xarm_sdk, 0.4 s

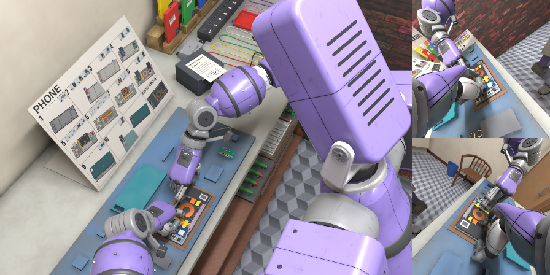R 440 -61 21, 0 2 -100, 0 100 2, 23, tips 16 20 106, 16 74 108, 7 44 74, -10 40 66. L 425 80 29, 0 -1 -100, 0 100 -1, 0, tips 33 -78 94, 29 -110 122, 5 -40 64, -10 -38 59. Base. Camera 91 491 1057, 29 -56 -78, -88 -47 0
right.set_servo_cartesian([439.6, -61.4, 21.3, 178.7, -0.3, -179.9])
right.set_gripper_position(207)
right.move_thumb(16.3, 20.4, 106.3)
right.move_index(16.4, 74.0, 107.7)
right.move_middle(6.5, 43.6, 74.1)
right.move_ring(-9.8, 40.2, 66.1)
left.set_servo_cartesian([424.9, 79.6, 29.1, -179.6, -0.1, -179.9])
left.set_gripper_position(0)
left.move_thumb(32.8, -77.9, 94.2)
left.move_index(28.7, -109.7, 121.7)
left.move_middle(5.3, -40.5, 63.6)
left.move_ring(-9.8, -37.6, 59.1)
base.move(0.0, 0.0, 0.0)

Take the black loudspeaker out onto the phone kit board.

right.set_servo_cartesian([440.2, -62.1, 14.9, 178.7, -0.2, -179.9])
right.set_gripper_position(210)
right.move_thumb(16.2, 20.6, 106.9)
right.move_index(16.5, 73.4, 107.6)
right.move_middle(6.6, 43.6, 74.2)
right.move_ring(-9.8, 40.2, 65.8)
left.set_servo_cartesian([425.0, 81.6, 20.0, -182.1, 0.1, -179.7])
left.move_thumb(32.8, -78.4, 93.9)
left.move_index(26.8, -105.8, 122.8)
left.move_middle(5.3, -40.5, 63.5)
left.move_ring(-9.9, -37.6, 59.0)
base.move(-0.2, -0.1, 0.0)
